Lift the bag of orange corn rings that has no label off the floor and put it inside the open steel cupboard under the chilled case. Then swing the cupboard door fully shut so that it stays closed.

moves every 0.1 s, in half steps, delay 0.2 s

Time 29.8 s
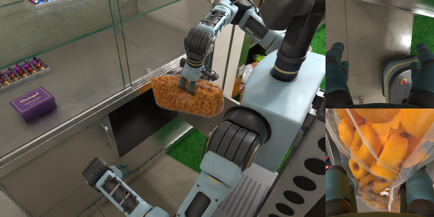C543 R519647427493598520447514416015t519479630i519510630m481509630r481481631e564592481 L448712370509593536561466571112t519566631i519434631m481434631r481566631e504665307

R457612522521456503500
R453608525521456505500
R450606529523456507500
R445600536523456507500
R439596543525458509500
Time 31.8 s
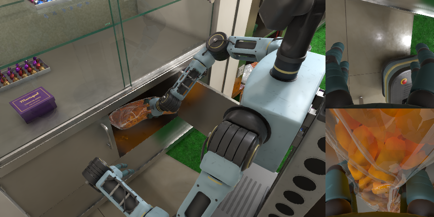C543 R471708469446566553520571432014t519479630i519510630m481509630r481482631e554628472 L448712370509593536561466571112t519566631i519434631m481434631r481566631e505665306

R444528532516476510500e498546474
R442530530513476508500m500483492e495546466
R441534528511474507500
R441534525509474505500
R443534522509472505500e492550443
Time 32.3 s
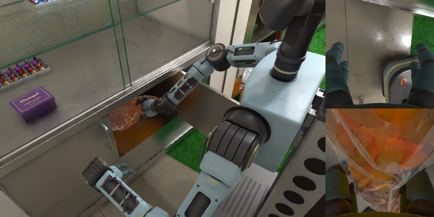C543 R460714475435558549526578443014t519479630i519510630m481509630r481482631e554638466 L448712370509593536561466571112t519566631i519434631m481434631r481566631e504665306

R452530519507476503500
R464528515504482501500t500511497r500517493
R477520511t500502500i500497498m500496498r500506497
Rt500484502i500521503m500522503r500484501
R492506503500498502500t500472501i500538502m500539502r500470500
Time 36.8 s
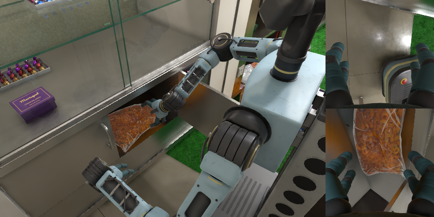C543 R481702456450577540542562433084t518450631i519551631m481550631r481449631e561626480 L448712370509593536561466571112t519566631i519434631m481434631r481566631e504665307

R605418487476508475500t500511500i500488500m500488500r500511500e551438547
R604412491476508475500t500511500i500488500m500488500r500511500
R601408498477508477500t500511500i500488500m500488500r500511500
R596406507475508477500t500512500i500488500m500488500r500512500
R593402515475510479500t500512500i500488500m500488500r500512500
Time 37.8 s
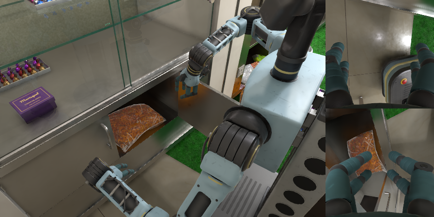C543 R520666457475595517544527414025t518480632i519521631m481521631r481479632e592607498 L448712370509593536561466571112t519566631i519434631m481434631r481566631e504665307

R586446565477512483500t500501500i500498500m500499500r500502500e604484506
R590462566477512483500r500502500
R598478567477512483500m500502501
R605494558480510487500t500499500
R610506547484508488500
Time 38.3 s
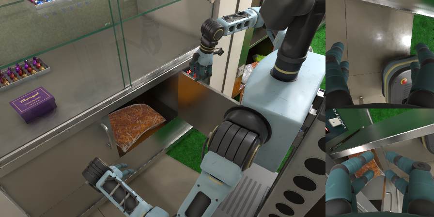C543 R537655469486599504539510408019t518483631i519518631m481518631r481482631e615606499 L448712370509593536561466571112t519566631i519434631m481434631r481566631e504665307

R602520532489508492500
R586536520
R560552510495504497500
R535566503
R514574500
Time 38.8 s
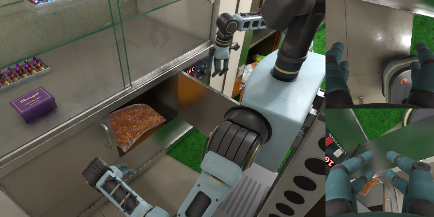C543 R555658475490599497535501406020t518482631i519518631m481518631r481482631e635610494 L448711370509593536561466571112t519566631i519434631m481434631r481566631e504665307

R502580500
R498578498
R498574498
R498562498
R498548500
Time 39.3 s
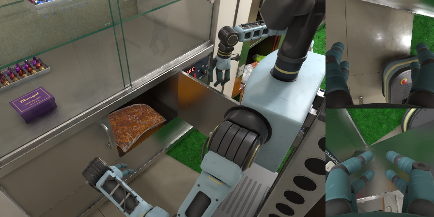C543 R557672474491600497535500406020t518482631i519518631m481518631r481482631e636613494 L448711370509593536561466571112t519566631i519434631m481434631r481566631e504665307

R498532500
hold
hold
hold
hold
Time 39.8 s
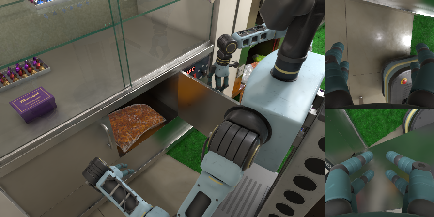C543 R557678474491600497535500406020t518482631i519518631m481518631r481482631e635614494 L448712370509593536561466571112t519566631i519434631m481434631r481566631e504665307

hold
hold
R501502504
hold
hold
R500502502
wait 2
L506506515501502504500
L515512532501502510500
L531520562503502520500
L545530589506504527500
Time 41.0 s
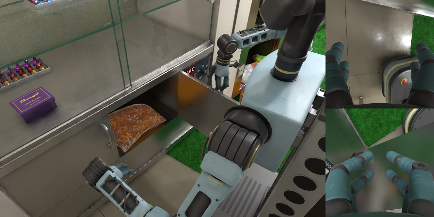C543 R557678474491600497535500406020t518482631i519518631m481518631r481482631e636614494 L448712370508593536562467571112t519566631i519434631m481434631r481566631e505666307

L558536609507504533500
L562538621507504537500
L564540626510504539500
L567540628510506541500
L569540628510506541500
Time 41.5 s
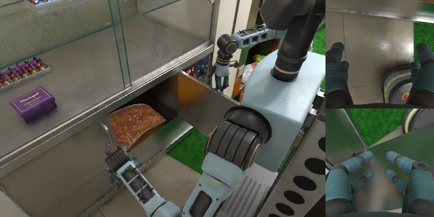C543 R557678474491600497535500406020t518482631i519518631m481518631r481482631e636614494 L457718388491592539569478569112t519566631i519434631m481434631r481566631e513672312

L567540628510506541500
L563540628512506539500
L554542628511504537500
L535544622512504531500e538518569
L515548617512502525500e521512576
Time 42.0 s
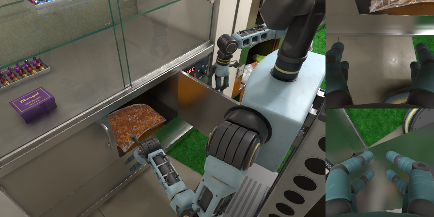C543 R557678474491600497535500406020t518482631i519518631m481518631r481482631e635614494 L469725413469584545575493565112t519566631i519434631m481434631r481566631e524679325

L496552612513502518500e503506578
L481552606512502514500
L471544593510502511500
L465534582507500507500
L461522568
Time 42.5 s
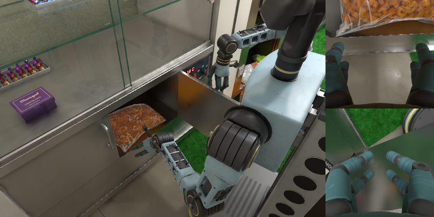C543 R557678474491600497535500406020t518482631i519518631m481518631r481482631e635614494 L469734435457574552577499564112t519566631i519434631m481434631r481566631e525680342

L456514559502500502500
L453508553
L453506551
L453504551
L452504549
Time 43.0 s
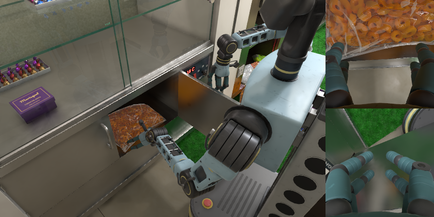C543 R557678474491600497535500406020t518482631i519518631m481518631r481482631e635614494 L462737448456572554577500564112t519566631i519434631m481434631r481566631e519677356

L453502551
L456504547
L463504542t500499500
L472504530
L483504521
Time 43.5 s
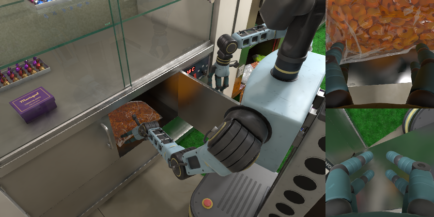C543 R557678474491600497535500406020t518482631i519518631m481518631r481482631e635614494 L453737457456572554577500564112t518567631i519434631m481434631r481566631e512669369

hold
Lt501499500
Li500501500
hold
hold
